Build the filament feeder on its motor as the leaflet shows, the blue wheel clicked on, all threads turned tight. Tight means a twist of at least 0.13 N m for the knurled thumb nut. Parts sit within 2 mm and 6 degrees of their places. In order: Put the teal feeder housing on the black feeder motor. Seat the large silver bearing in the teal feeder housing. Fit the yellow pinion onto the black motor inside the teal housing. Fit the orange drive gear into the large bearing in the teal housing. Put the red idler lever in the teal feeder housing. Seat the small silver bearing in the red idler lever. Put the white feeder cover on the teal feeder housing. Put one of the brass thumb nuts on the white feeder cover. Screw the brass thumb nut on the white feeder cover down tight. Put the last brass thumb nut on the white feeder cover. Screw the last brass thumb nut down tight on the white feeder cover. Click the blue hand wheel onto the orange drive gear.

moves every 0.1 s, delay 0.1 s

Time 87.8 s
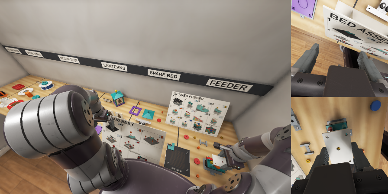C544 R610669287500600500467500406055e582551267 L438632326500600501600500491094e462536274

hold
hold
hold
R500500500
hold
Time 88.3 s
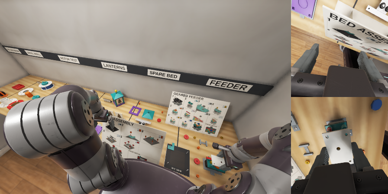C544 R609670287500600500467500406055e583551267 L438632326500600501600500491094e461536274

hold
hold
R500502499
R500506499
R500507500
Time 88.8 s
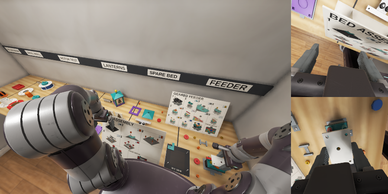C544 R610671287500600500467500406055e584552268 L438632326500600501600500491094e461536274

R500506500
R500505500
R500504499
hold
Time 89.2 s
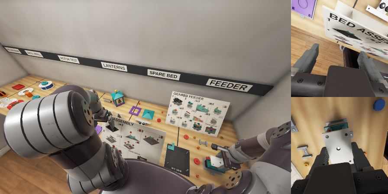C544 R610674287500600500467500406055e585554269 L438632326500600501600500491094e461536274

R500500500
hold
hold
R500502500
R500504500
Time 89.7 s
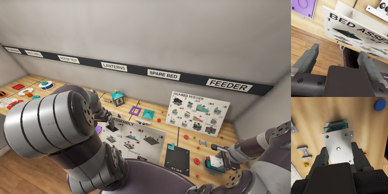C544 R610675287500600500467500406055e586554269 L438632326500600501600500491094e461536274

R500505499
R500504499
R499502500
hold
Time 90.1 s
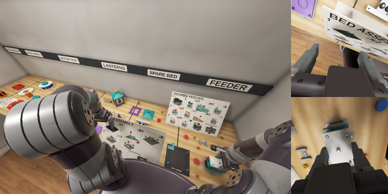C544 R610677287500600500467500406055e587555270 L438632326500600501600500491094e461536274

hold
R500501500500500500511
hold
hold
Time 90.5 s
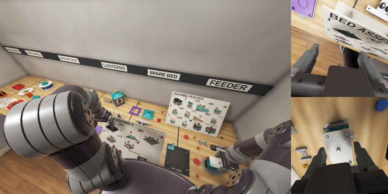C544 R610677287500600500467500406066e587555270 L438632326500600500600500491094e461536274

hold
R499498499
R499493499
R500487499
R500481500
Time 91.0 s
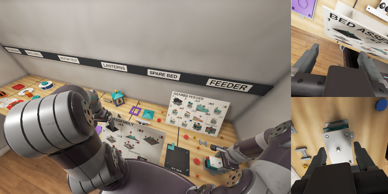C544 R610675287500600500467500406066e585553269 L438632326500600500600500491094e461536274

R501478502500501500500
R508482509500502500500
R517489518500503500500
R526496529500504501500
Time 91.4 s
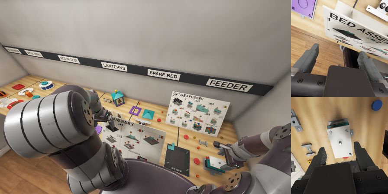C544 R613667290501600500465500406066e583551268 L438632326500600501600500491094e462536274

R533501536500505500500
R536505540500505500500
R536508541501505500500
R536511540501505499500
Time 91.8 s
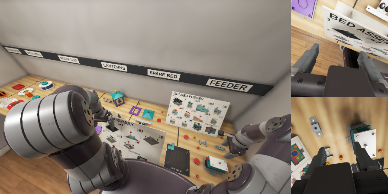C544 R627668306499600499458499409066e593560278 L438632326500600501600500491094e461536273

R535515539501506499500
R533519538501506499500
R532523537501505499500
R529524533501504499500
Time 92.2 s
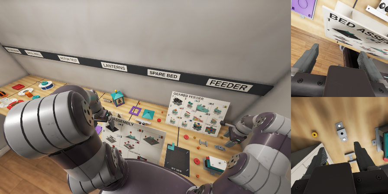C544 R643676323499600499450499413066e603577289 L438632326500600501600500491094e461536273

R524524528501504499500
R517518520501503499500
R510511511501502499500
R504505504
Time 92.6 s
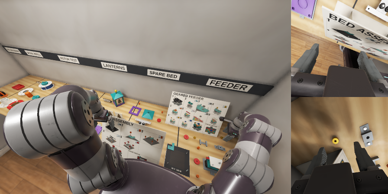C544 R652685333499600499446499416066e607593294 L437632326500600501600500491094e461536273

hold
hold
hold
R500505500500500499467
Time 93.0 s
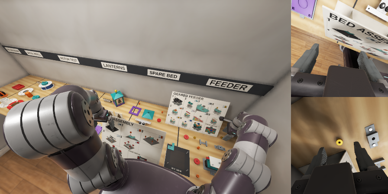C544 R653686334500600500446500416066e608593294 L438632326500600500600500491094e461536273

R500512499
R499518499
R500520499
R500517499
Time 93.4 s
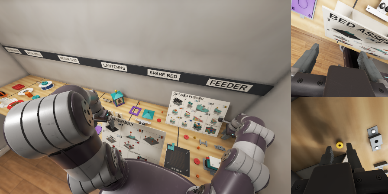C544 R653693334500600499446500416033e609599295 L438632326500600500600500491094e461536273

R499511499
R499505499
hold
hold
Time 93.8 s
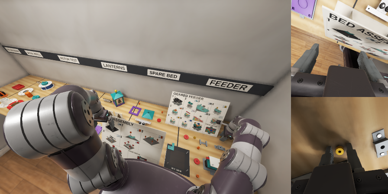C544 R653697334500600500446500416033e609601295 L438632326500600500600500491094e461536273

R499498500500500500467
hold
hold
R500499499
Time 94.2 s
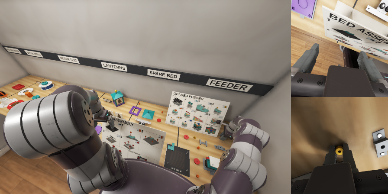C544 R653697334500600499446500416018e609601295 L438632326500600500600500491094e461536273

hold
hold
R499499499
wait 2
R499492499
R499485499
R498481498500496500500
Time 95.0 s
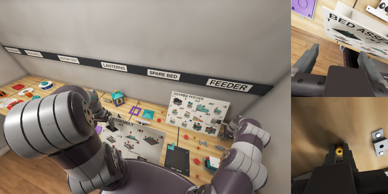C544 R653694334500600500446500416018e608599295 L438632326500600500600500491094e461536273

R497480496500489500500
R495480492500477500500
R492482489500466501500
R490483486499459501500
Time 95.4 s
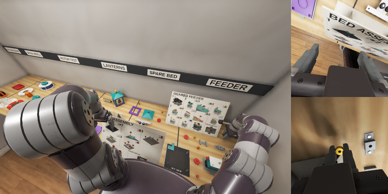C544 R651686331500600500477500403018e607589293 L438632326500600500600500491094e461536273

R490483485499455500500
R489485484499453500500
R489485484499452501500
R489486485499452501500
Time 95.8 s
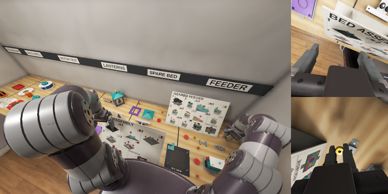C544 R646679324501600500546500411018e604579289 L438632326500600500600500491094e461536273

R489487484499452500500
R489487484500452500500
R489488484499452501500
R489489484499453501500
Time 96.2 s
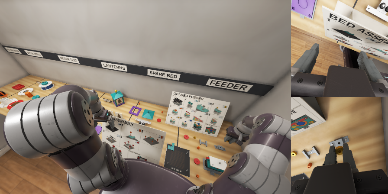C544 R642674318500600500594500466018e600571284 L438632326500600500600500491094e461536274

R489489484500453500500
R488489484500452500500
R488489484499452500500
R488490484499452500500
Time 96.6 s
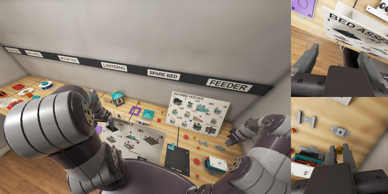C544 R637670311501600500592499538018e596564279 L438632326500600500600500491094e461536274

R488491483499452500500
R488491483499452500500
R488491484499452501500
R488491484499451501500
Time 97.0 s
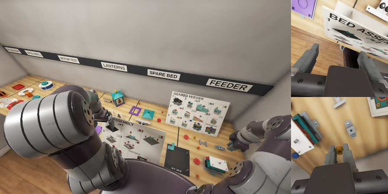C544 R632666304500600500542500591018e592558275 L438632326500600500600500491094e461536274

R489491484500452500500
R489492485500455500500
R490493487499460500500
R493495491499471500500
